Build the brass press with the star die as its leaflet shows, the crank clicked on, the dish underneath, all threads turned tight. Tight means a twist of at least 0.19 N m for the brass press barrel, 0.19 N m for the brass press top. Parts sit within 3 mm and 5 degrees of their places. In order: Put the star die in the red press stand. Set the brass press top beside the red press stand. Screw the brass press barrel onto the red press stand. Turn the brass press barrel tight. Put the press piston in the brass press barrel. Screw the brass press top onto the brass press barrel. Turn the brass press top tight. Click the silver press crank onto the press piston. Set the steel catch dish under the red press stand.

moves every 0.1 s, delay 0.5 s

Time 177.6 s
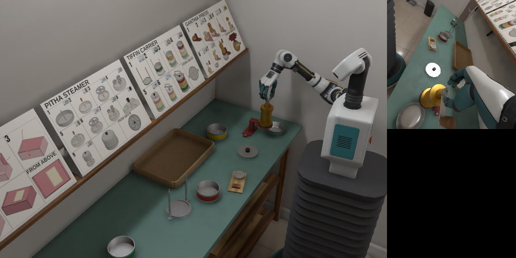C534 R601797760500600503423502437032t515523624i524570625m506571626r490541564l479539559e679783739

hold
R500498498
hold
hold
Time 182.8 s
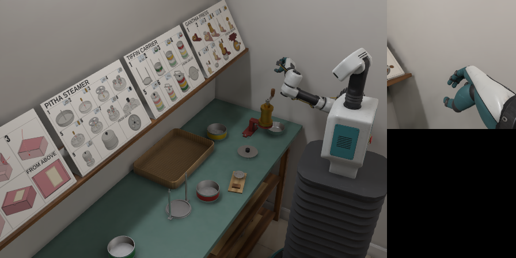C534 R618772792457552574557453567032t515523624i524570625m506571626r490540566l479539559e691800727

R509550490486501507500
R510551488485502506500
R511549487485502505500
R513548485485502505500
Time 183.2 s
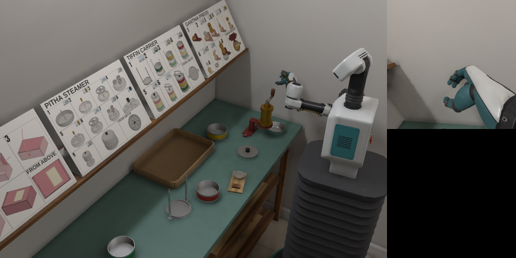C534 R622794790450551570568473568032t515523624i524570625m506571626r490540566l479539559e700802722

R514547483484503504500
R514543482485504503500
R514539483486504503500
R512531485489503503500
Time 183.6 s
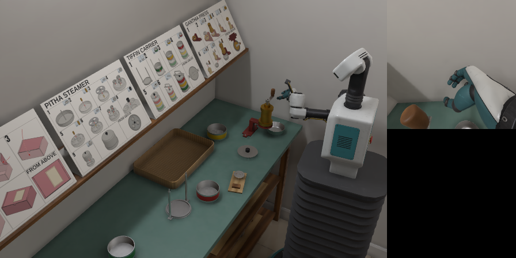C534 R626817786446559560572496570032t515523624i524570625m506571626r490540566l479539559e708803716

R510523487491502502500
R507516490493502501500
R504510493495501500500
R501505496
